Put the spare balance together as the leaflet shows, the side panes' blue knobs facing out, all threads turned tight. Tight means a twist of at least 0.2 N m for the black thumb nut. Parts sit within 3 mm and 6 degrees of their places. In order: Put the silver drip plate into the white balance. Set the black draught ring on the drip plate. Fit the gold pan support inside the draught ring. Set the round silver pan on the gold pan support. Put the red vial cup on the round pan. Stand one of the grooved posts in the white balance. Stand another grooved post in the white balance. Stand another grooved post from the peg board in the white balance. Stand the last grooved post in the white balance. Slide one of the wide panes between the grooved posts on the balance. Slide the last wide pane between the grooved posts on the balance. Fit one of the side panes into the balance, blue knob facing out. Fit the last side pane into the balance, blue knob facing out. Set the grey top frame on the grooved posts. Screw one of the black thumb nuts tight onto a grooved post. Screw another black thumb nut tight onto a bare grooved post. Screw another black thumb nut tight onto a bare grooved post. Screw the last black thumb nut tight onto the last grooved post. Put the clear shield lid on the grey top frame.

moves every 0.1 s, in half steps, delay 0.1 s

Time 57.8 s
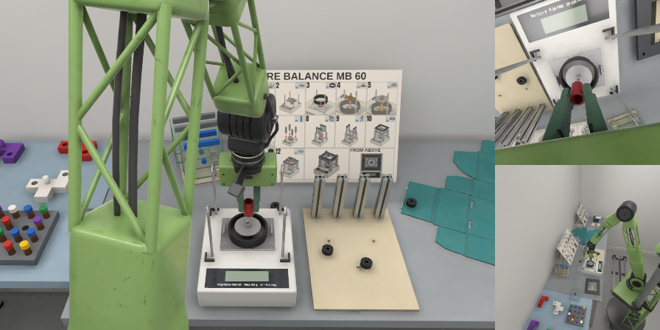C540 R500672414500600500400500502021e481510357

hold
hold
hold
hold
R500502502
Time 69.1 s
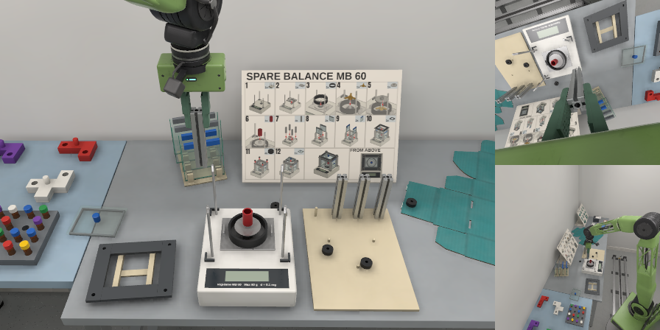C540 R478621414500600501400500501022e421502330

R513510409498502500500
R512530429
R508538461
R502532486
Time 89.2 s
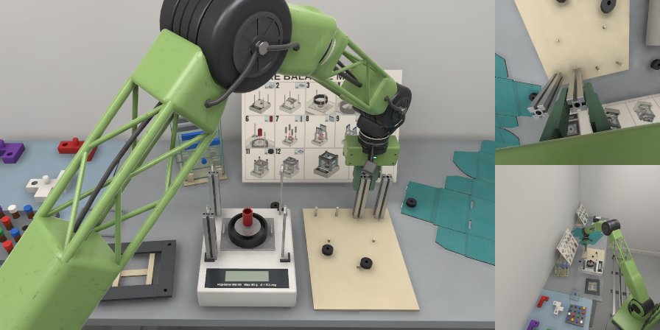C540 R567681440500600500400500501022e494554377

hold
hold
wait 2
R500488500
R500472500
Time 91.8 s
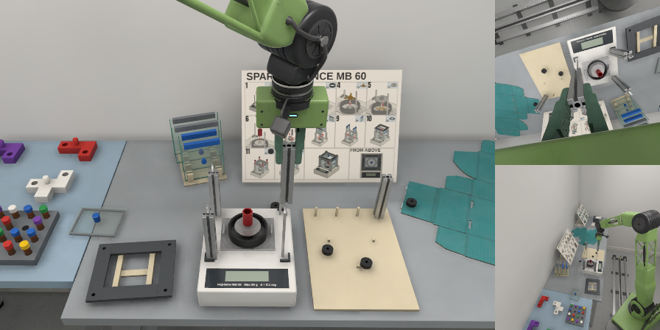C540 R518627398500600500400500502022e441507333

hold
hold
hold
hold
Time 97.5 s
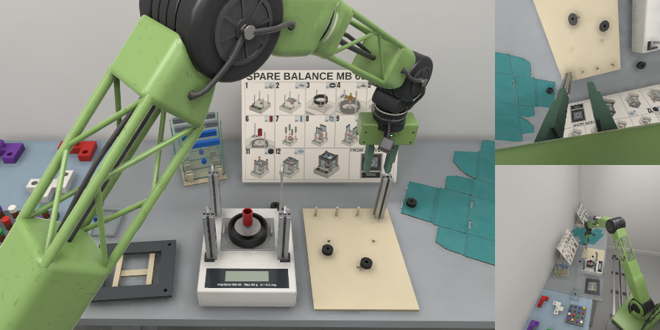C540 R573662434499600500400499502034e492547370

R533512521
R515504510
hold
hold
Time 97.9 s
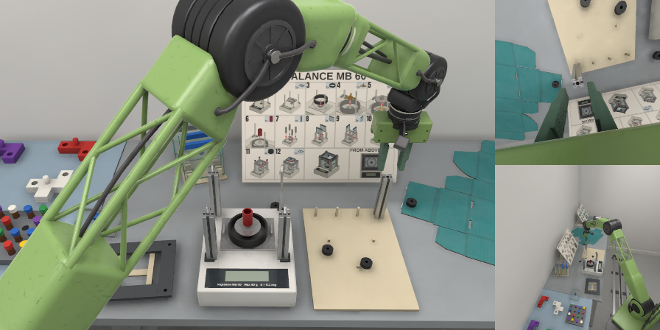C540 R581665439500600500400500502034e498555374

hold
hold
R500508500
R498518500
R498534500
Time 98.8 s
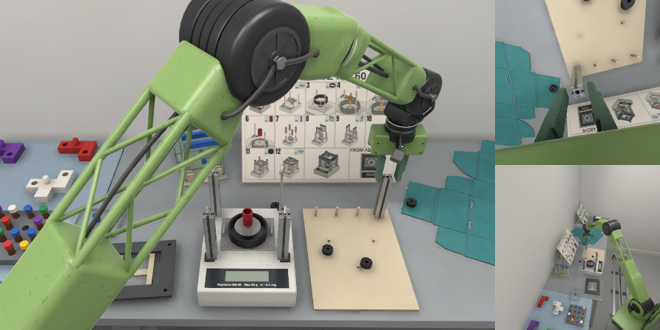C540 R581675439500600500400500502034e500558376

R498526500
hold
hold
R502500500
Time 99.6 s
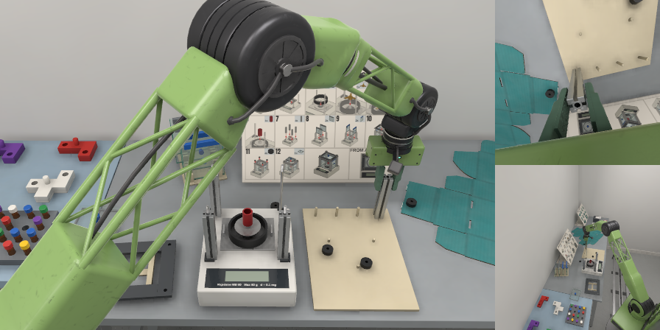C540 R581681439500600500400500501022e501561377

hold
hold
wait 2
R500488500
R500474500
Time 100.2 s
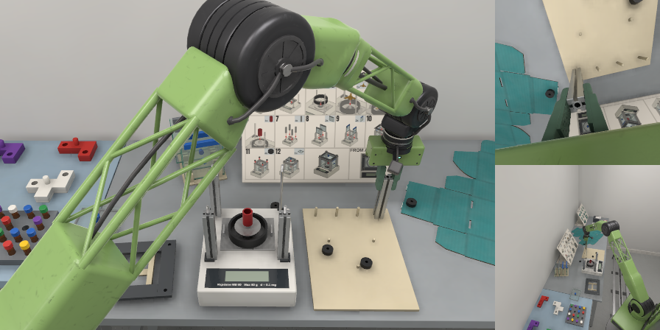C540 R581681439500600500400500501022e502561377

R498454500
R492440499
R466432495
R439434489
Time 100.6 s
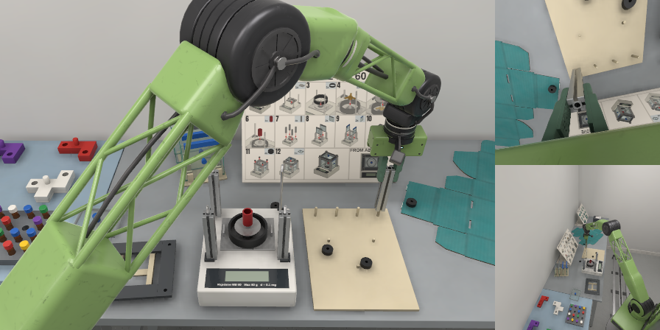C540 R580672439500600500400500501022e499557375

R421434487
R415436488
R413436488500502502500
R415434486
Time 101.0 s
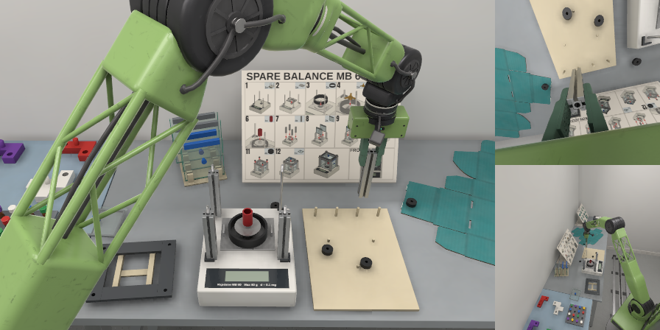C540 R562657437500600500400500502022e482539369

R415434486
R413436488
R415436488
R415436488
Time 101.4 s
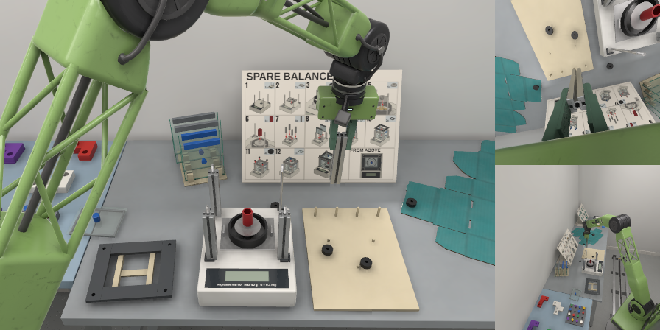C540 R546645434500600501400500502022e471530363

R415436488
R417436486
R421442489
R431454490
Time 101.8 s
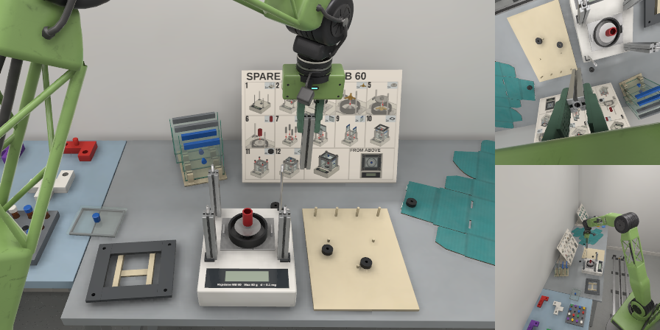C540 R528631431500600501400500502022e456519355

R456484494
R484510498
R498516500
hold
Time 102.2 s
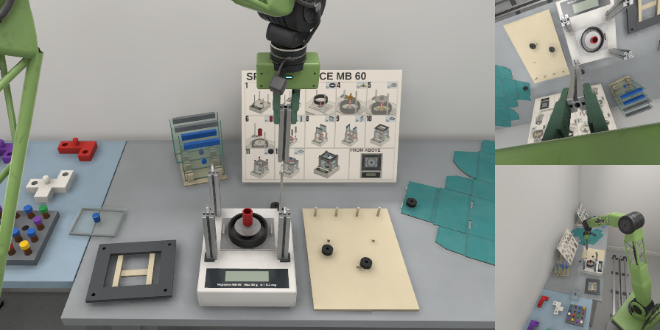C540 R519627429500600500400500502022e448515351

R500498500
hold
hold
hold
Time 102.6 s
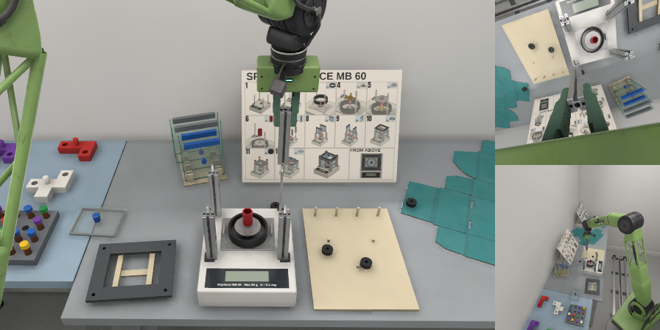C540 R519628429500600500400500502022e449515352

hold
R500504500
R500506498
R500508500
R500508500
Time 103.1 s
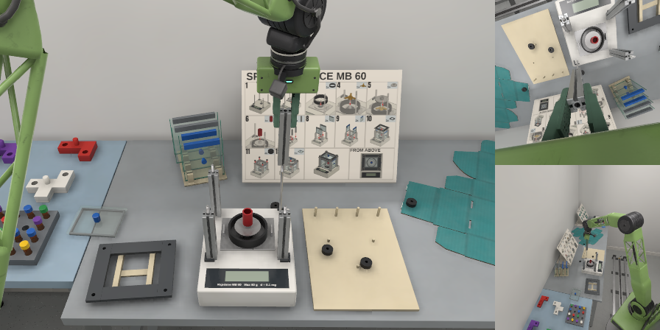C540 R519629429500600500400500502022e449515352

R500510500
R500508500
R500508500
R500506500
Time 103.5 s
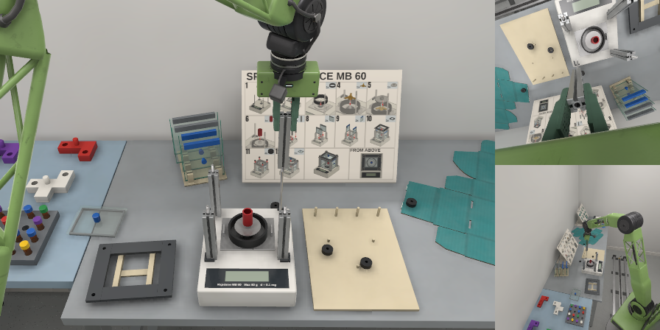C540 R519631429500600500400500502022e449516353

R500504500
hold
hold
hold
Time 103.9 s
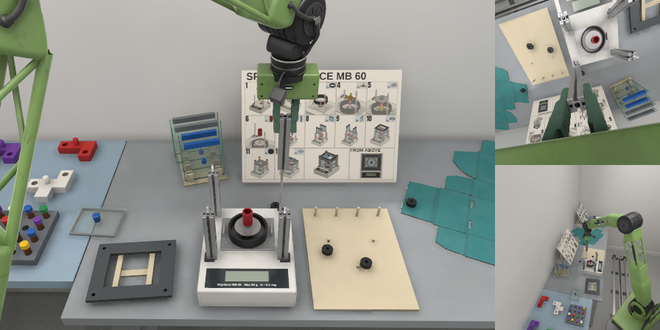C540 R519632429500600500400500502022e450516353

R500512500
R500528500
R500554500
R500574500
R500588500
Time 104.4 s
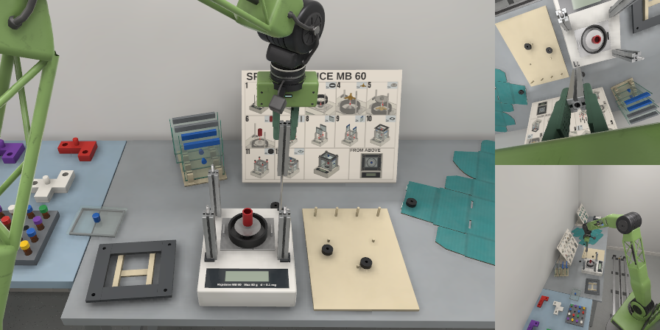C540 R518638429500600500400500502022e451517355

R500588500
R500586500
R500578500
R500558500
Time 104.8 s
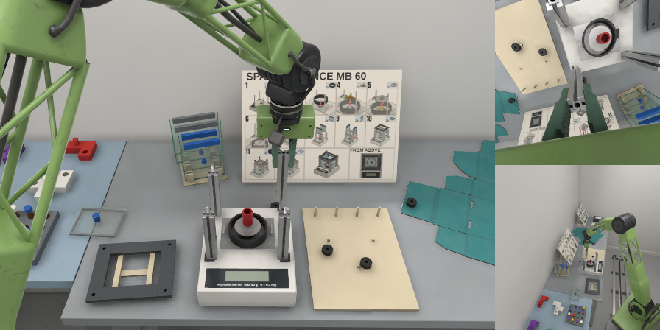C540 R518659429500600500400500502022e459524363

R500538500
R500526500
R500520500
R500510500
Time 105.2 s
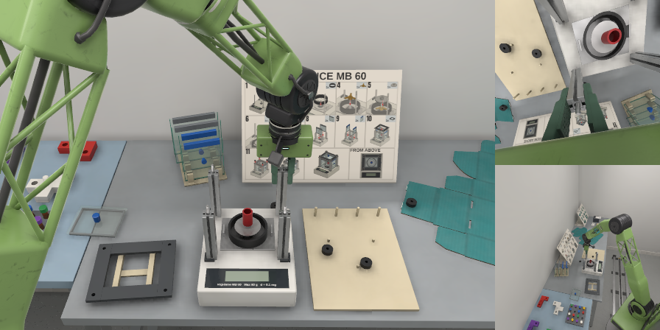C540 R519667429500600500400500502022e461526365

hold
hold
R500500500500500500510
R500500500500500500509
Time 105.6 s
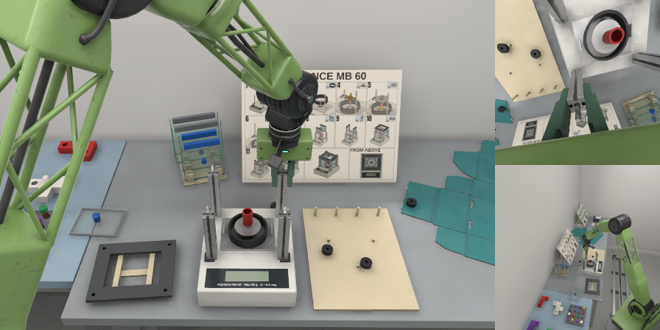C540 R519668429500600500400500502022e461527366

hold
hold
hold
hold
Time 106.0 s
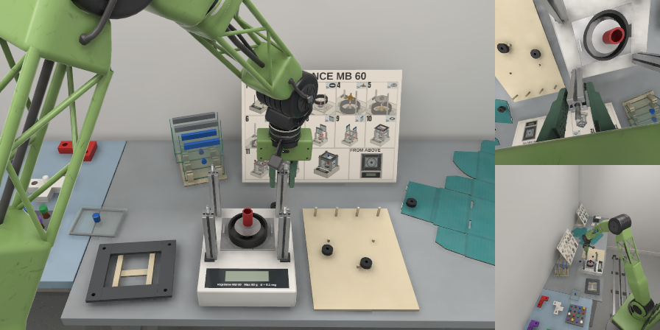C540 R519668429500600500400500502031e461527366

R500488500
R500472500
R500444500500502500500
R498426502500508500500
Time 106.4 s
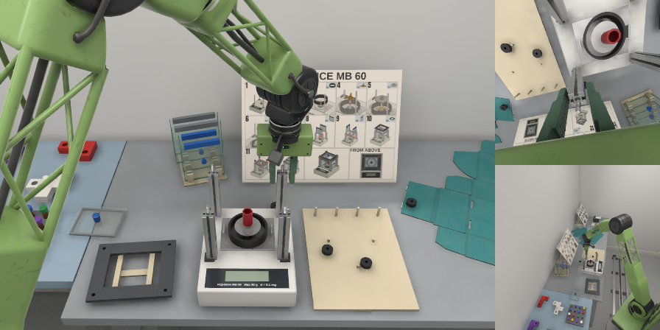C540 R519662429500600500400500503031e459524363

R493422507500520500500
R485430520500532500500
R472456538500538500500
R460480553500538500491
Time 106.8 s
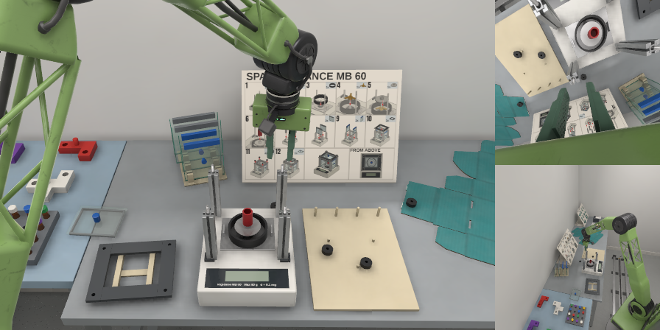C540 R516648432500600500402500520031e454521360

R450506568498536500500
R443520577500536500500
R440526582500538500500
R440526580500538500500
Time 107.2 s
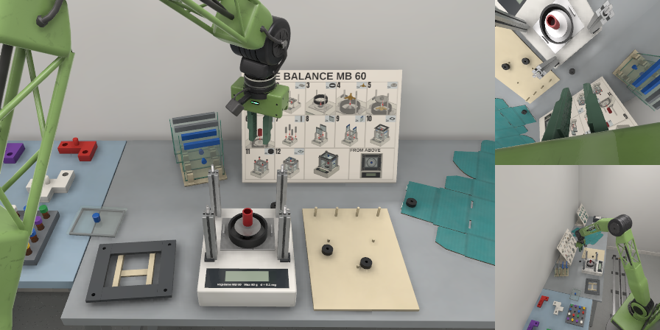C540 R503650449500600500413500549022e448523370

R440528582500538500500
R440526580502538500500
R440526580502538500500
R440526582502536500500
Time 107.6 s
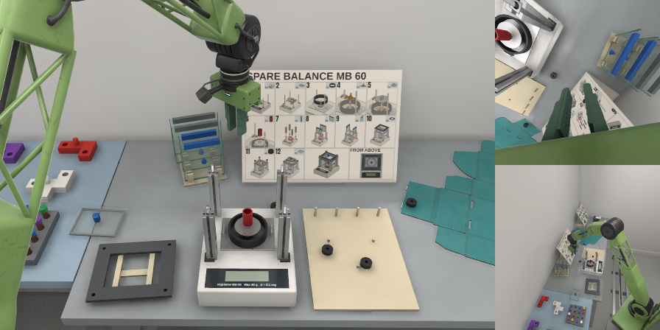C540 R492655464500600500428500569022e445527379

R438526582500536500500
R440526580500538502500
R440526580502538502500
R440526580502536500500
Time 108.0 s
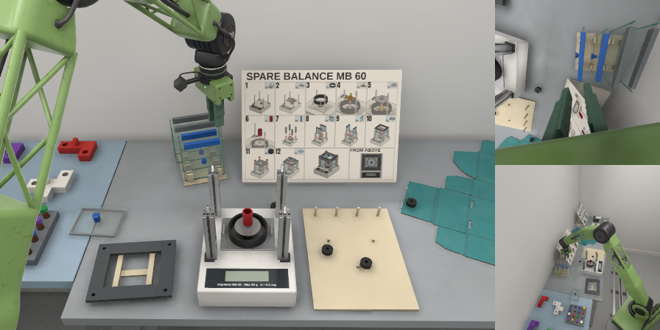C540 R477662483500600500452500588022e439535394

R443526575500534500500
R450522566500530500500
R465516548502522500500
R478508529502514500500
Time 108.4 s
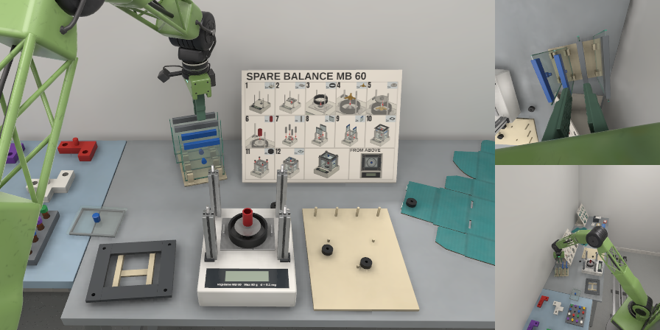C540 R467666496500600499471501596022e435541403

R492504513
R497502504500502500500
hold
hold
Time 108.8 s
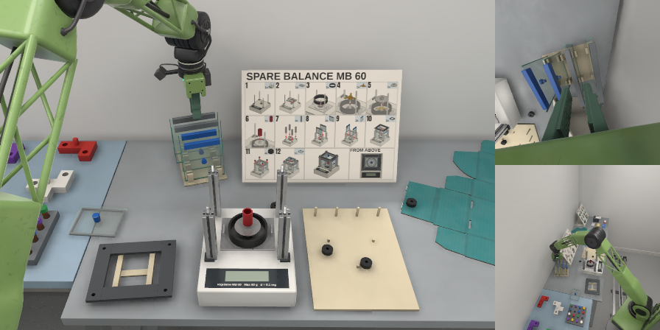C540 R465667498500600500475500597022e434543405

hold
hold
hold
R502500500
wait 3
R500506498
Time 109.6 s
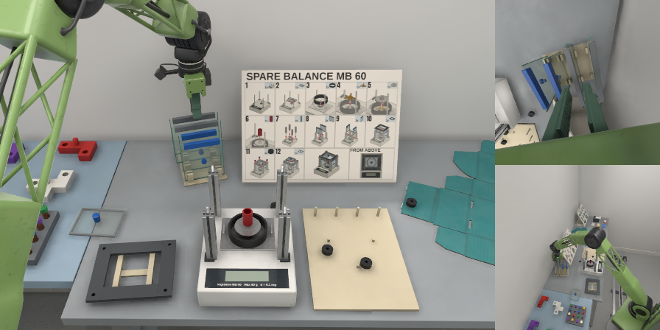C540 R465667498500600500475500597022e434543405

R498514498
R498526498
R496536497
R498540498
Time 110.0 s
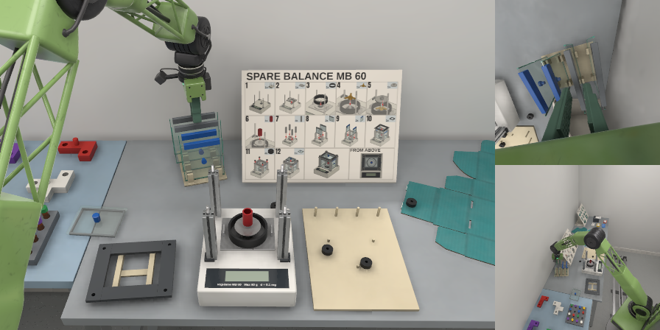C540 R465671498500600500475500597022e434544406

R498538500
R500530500
R500520500
hold
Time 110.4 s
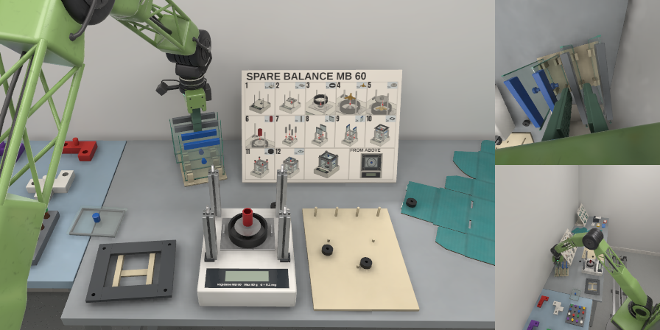C540 R465678498500600500475500597022e435547409

hold
R500500500500500500478
hold
hold
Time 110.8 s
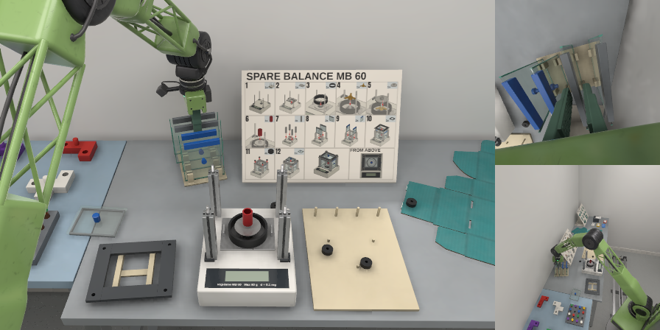C540 R465678498500600500475500597016e435547409

hold
hold
R500500498500500500500
hold
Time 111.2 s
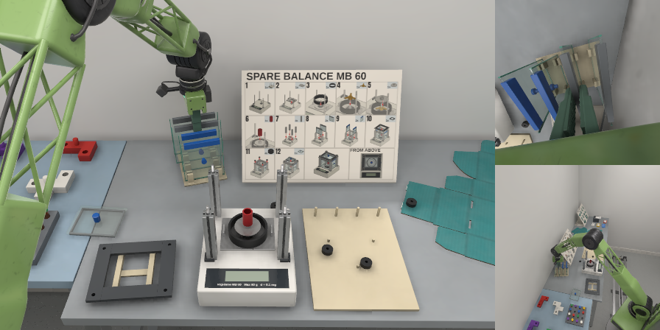C540 R465679498500600500475500597009e435547409

hold
hold
R500486500
R500470500
R500450498
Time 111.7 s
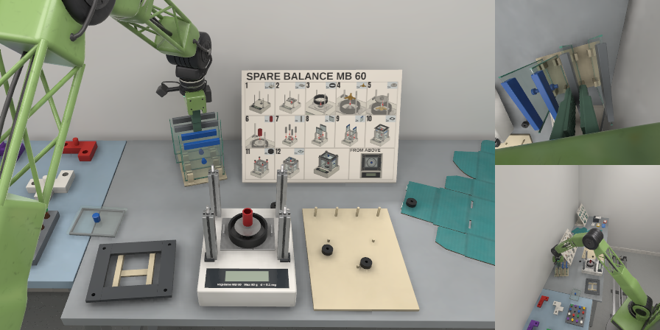C540 R465678498500600501475499597009e435546409

R500434498
R500412498
R500396500
R503394492500504500500
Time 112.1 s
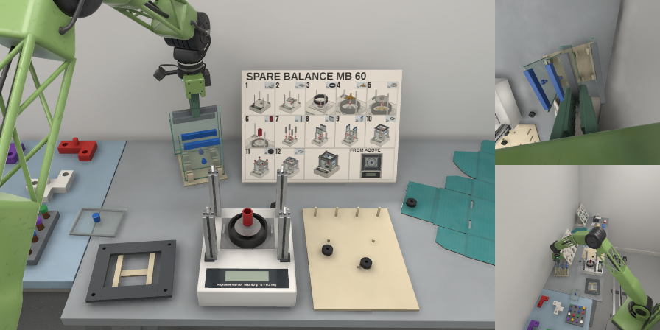C540 R465664498500600500475500597009e433541404

R511396481500508500500
R523412455500510500500
R534430430500512500500
R543452413500510500500
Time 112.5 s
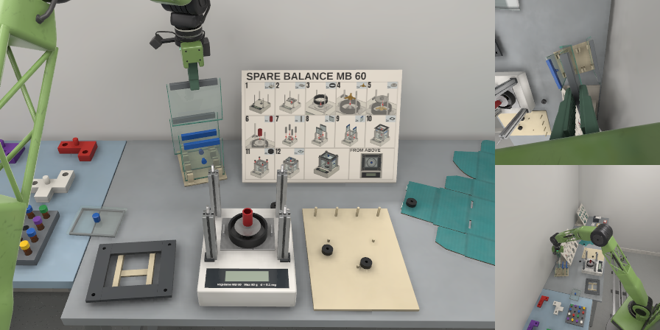C540 R468641491500600500481500598009e432530389

R546466405498510500500
R548474404498510500500
R548474402500510500500
R548474402500508500500
